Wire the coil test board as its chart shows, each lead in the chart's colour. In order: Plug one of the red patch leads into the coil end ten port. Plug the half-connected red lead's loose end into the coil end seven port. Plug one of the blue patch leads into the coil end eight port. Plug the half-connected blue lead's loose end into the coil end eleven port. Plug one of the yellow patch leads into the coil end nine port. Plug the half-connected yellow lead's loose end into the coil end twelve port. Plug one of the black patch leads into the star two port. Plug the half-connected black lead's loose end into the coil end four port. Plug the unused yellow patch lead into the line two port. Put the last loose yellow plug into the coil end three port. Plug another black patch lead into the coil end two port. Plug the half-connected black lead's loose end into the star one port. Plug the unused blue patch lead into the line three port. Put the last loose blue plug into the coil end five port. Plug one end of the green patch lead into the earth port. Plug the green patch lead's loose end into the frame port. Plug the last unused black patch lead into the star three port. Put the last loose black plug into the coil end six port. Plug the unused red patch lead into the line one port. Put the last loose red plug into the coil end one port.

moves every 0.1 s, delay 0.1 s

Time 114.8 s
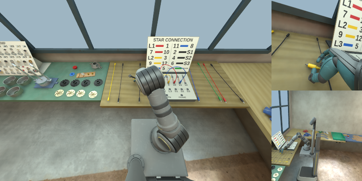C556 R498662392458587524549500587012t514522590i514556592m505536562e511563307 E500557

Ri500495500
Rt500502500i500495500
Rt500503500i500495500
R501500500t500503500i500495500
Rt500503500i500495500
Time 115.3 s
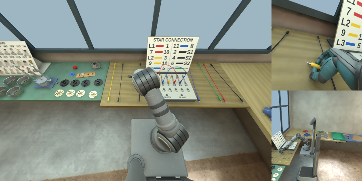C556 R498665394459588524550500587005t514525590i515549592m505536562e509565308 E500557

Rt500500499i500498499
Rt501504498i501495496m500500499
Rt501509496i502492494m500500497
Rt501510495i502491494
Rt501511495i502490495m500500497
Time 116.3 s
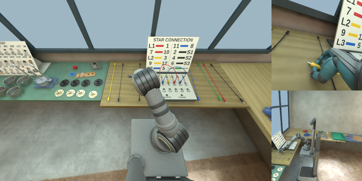C556 R498665394459588524550500587001t514527590i516546592m505536557e509565308 E500557

R500490500m500500498
R500493500
hold
hold
Rm500501499
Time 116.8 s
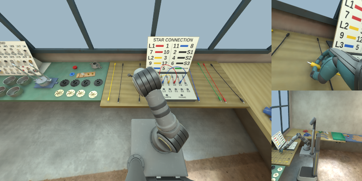C556 R498662394459588524550500587001t514527590i516546592m505536554e510563306 E500557

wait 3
R501499501
R501499500t501511495i502489494
R501499497499498499500t502513493i503488492
R500499493500494499500t502515493i503486492
R499498486500488498500
R498497478501482497500
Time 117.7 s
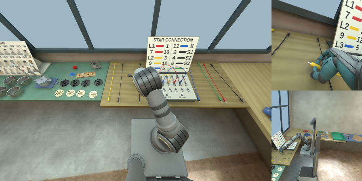C556 R498661393459589522548500588002t514527590i516546592m505537553e511562306 E500557

R499496470501477496500i503486491
R501495465502473495500
R504493464502472495500e533483491
R506493463503472494500e530485489
R510493464503473495500e527487487
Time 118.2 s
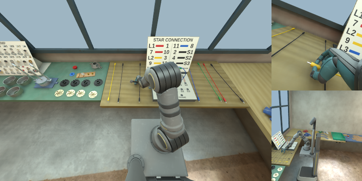C556 R498660380460591511516495599001t514527591i516546592m505537553e524555305 E500557

R514494465504474495500e526488487
R519493467504475495500
R522492468505476495500
R526491468506476495500
R530491468506477495500
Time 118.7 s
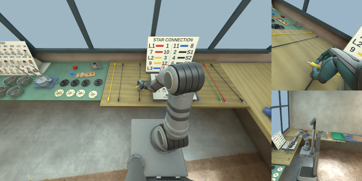C556 R504657365465594503477488597001t514527591i516546592m505537553e535550299 E500557

R535490467507477495500
R540489468507477495500
R545487468508477495500
R550486469509478495500
R556485471510478495500
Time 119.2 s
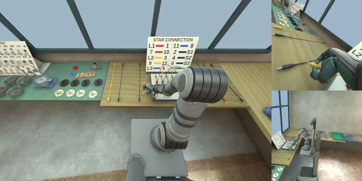C556 R520652351471596503444481581001t514527591i516546592m505537553e542546291 E500557

R561485473511478494500
R565485476512478494500
R568485479513479494500
R571486484514480493500
R572488489515480493500
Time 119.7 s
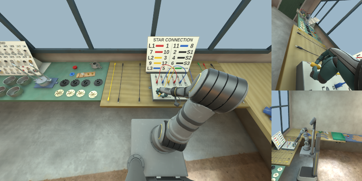C556 R545645340476597512420474554001t514527591i516546592m505537553e548545287 E500557

R572491497516479492500
R571494506517479492500
R568497517518479491500
R564501527519479491500
R557505538520480490500
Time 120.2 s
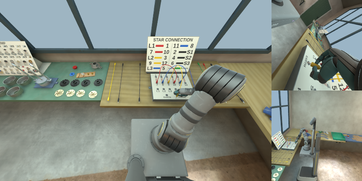C556 R576641340481594529405474520001t514527591i516546592m505537553e559552297 E500557

R551508547521481490500
R543510553522483490500
R537510556522485491500
R530509554520488492500
R524508549518491493500
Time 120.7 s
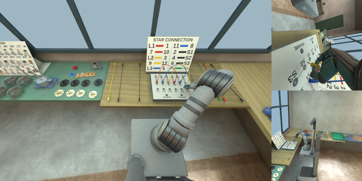C556 R597644360481584551402486486001t514527591i516546592m505537553e573568309 E500557

R517506539515494494500
R512504531512496495500
R508502521508498497500
R505501514505499498500
R503501507
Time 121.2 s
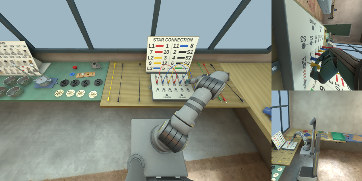C556 R605647377481573565404498473001t514527591i516546592m505537553e580581313 E500557

R501500504
hold
hold
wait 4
R499500500
hold
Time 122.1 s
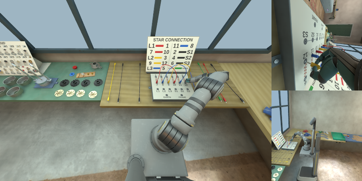C556 R606647379481572567404500473001t514527591i516546592m505537553e580583314 E500557

hold
hold
R498501502
R497503503
R497504504
R498504503
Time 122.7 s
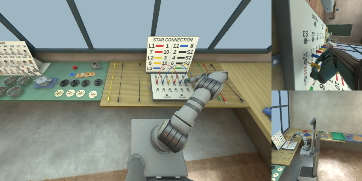C556 R605648379481572567404500473001t514527591i516546592m505537553e580583314 E500557

R499504502
R499504500
R500504500
R500503499
R501502498
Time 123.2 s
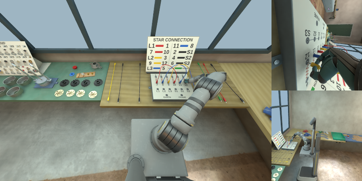C556 R605650380481572567404500473001t514527591i516546592m505537553e580584315 E500557

R501501496
R502501495
R502501495
R502501496
hold
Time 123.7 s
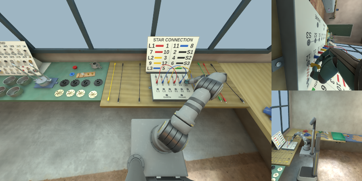C556 R605650378481572567404500473002t514527591i516546593m505537553e580584314 E500557

hold
hold
R502504500t504517490i504484488
R503507500t504520488i505481485
R501510499t504521487
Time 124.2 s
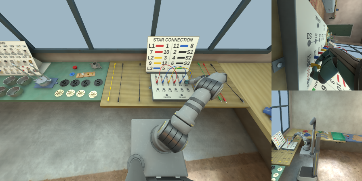C556 R605651378481572567404500473002t515527591i515546593m505537553e581584314 E500557

R500510499i505481484
R501510498
R503508498
R504507499
R505507501
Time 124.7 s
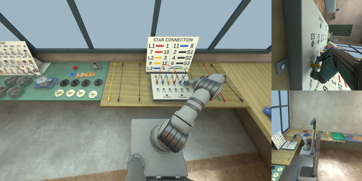C556 R606653378481572567404500473001t514528591i515547593m505537553e581585315 E500557

R503507502
R501508503
R500508501t504519488i505479484
R501509500
hold
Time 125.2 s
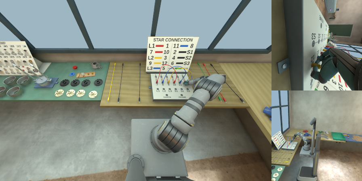C556 R606653379481572567404500473001t513529590i515548593m505537553e582586315 E500557

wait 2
R501507500
hold
R501506500
R501504500
R501501500
R501499500
R501498500
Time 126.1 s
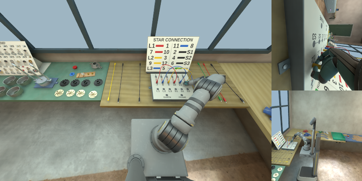C556 R606654378481572567404499473001t513529590i515548593m505537553e582586315 E500557

hold
R501498500
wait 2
Rt502510495i503488493
R501498499t499500500i500499500
R501497499t500499500i500501500
R501497499t500498500i500502500
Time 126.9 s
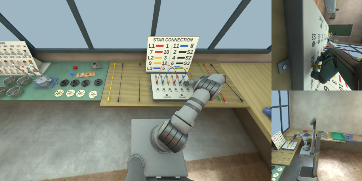C556 R606653378481572567404500473002t513528590i515548594m505537553e581586314 E500557

R501497499t500497499i500502499
Rt500497500i500502499
R501497497t500492500i499510498m500499503
R501496496t500494501i499508499m500500505
R501492492t501497500m500500506
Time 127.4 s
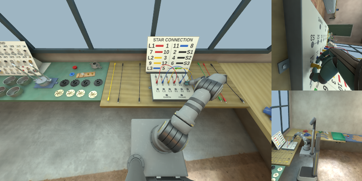C556 R606652377481572567404500473011t513523590i515555592m505537554e581585314 E500557

R500489490m500500505
R496486487497500499500m500500505
R488486486494500499500
R474488487488501498500i500499499
R461492488482503497500
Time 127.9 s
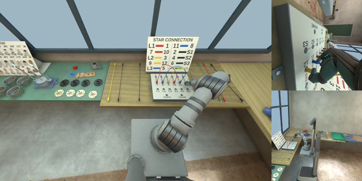C556 R604647372482575564404500474014t514521590i514558592m505537562e579579313 E500557

R446494489478504496500
R437495488475506495500
R432495487475507495500
R430495486475508494500
R431495484477509494500
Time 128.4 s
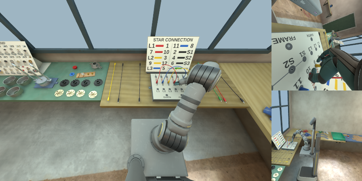C556 R580645365493593536402499482013t514521590i514557591m505537562e561563311 E500557

R430495483478509495500
R431496482478508495500
R431497481477507495500
R431499482476506495500
R431502483475506496500
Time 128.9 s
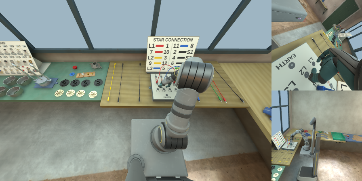C556 R550644356504600504400505494013t514521590i514557591m505537562e544552303 E500557

R431506486473505497500e480504507
R431509488471504498500
R432513492469504499500
R433516496468504501500
R438519500469504503500
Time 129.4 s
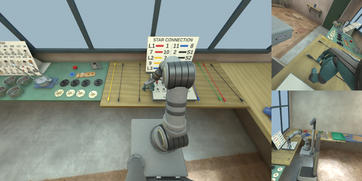C556 R520647348509592462400508498013t514521590i514557591m505537562e534555307 E500557

R445521503472504505500
R456519504477504506500
R467517504483504506500
R479511503489503505500
R489507502494502503500
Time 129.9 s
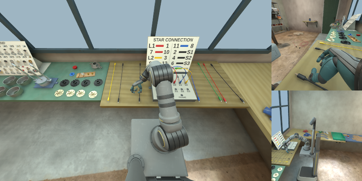C556 R499655348501572431400502501013t514521590i514557591m505537562e526571322 E500557

R495503501
R499501500499501501500
hold
hold
hold
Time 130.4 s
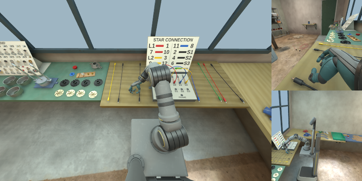C556 R497656348498569428400500502013t514521590i514557591m505537562e526575324 E500557

hold
hold
hold
R502499501
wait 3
R500500500
R501500499t500498500i500502500
R504501497
R510502495
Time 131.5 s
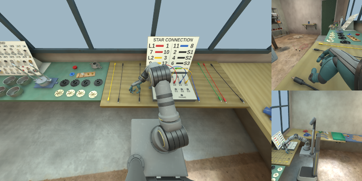C556 R497656348498569428400500502014t514521590i514558591m505537562e526575324 E500557

R518504491501499500500
R524507488
R525509485501498500500
R521511486
R513511490
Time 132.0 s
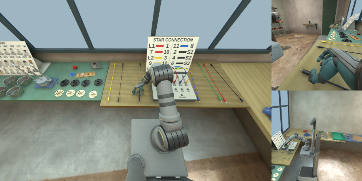C556 R504658344499570429400500501016t514520590i514559591m505537562e528574324 E500557

R506509494
R502505497
hold
hold
hold
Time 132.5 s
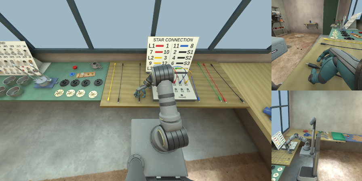C556 R508662342500570429400500501016t514520590i514559591m505537562e529574324 E500557

R496506493499499500500t500505500i500495500
R493511488
R493513488
R496509494499500500500i500495500
R499505498
Rt500496500i501495500
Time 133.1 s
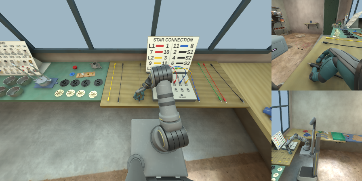C556 R506665338500569428400500500009t514524590i515554591m505537562e528575324 E500557

hold
Ri500496501
R502502500i500496501
Ri500496501
Ri500496501
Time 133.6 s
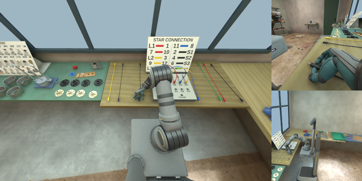C556 R505665338500569428400500500009t515521590i515549591m505537562e527575325 E500557

Ri500495500
Ri500499500
Rt500504499i501497498m500500499
Rt500508498i502494496m500500497
R501501500t500511497i502491495
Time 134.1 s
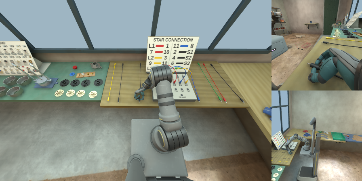C556 R505666338500569428400500500007t515521590i516545591m505537562e528575325 E500557

R501498500
R501494499t500509497i501490494m500500497
R501491500
R501489500t500505498i502492496m500500497
Ri502492495
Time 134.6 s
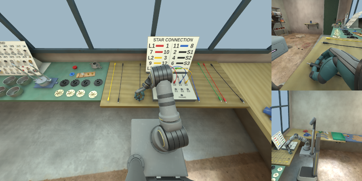C556 R506664338500569428400500500003t515526590i516545592m505538558e528574324 E500557

Rt499503498i501493496m500500498
Rt499502498i501494496m500500498
R500499500m500500498
Rm500500498
Rm500500498
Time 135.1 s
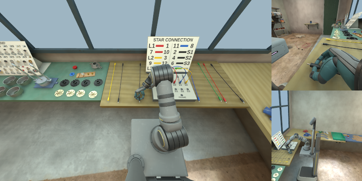C556 R506662338500569428400500500003t515526590i516545592m505538555e528573323 E500557

hold
R500497498500500501500i501493496
R499493495501500503500m500500499
R498484489501499506500t500503499
R496474481502499510500
R494463473502499514500t500503498
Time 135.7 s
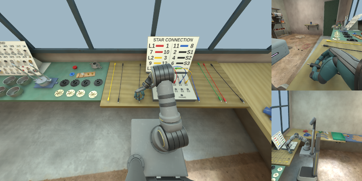C556 R505660336498569428400497500003t515526590i516545592m506538553e528571322 E500557

R492453466503500517500
R491447462503500518500t501504497i502492495
R491443460503500519500t501505497i502491494
R493441461503500519500t500506496i502490493
R495440462503501519500t500508496i502488492
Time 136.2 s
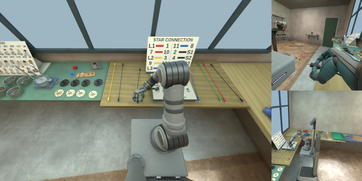C556 R501641322482570431404474499003t515526590i516545592m506538553e533556308 E500557

R498439463504502518500t501509495i503487491
R501438464504503517500t501510495i502486490
R508440468505505515500
R517443474507508513500
R529452483509510510500
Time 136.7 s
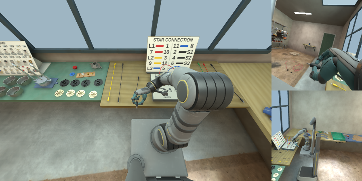C556 R500614307461568437414450499003t515526590i516545592m506538553e539544282 E500557

R542464492511513506500
R552481503512515502500
R559497513513517498500
R561511521513517495500
R562521526513517492500
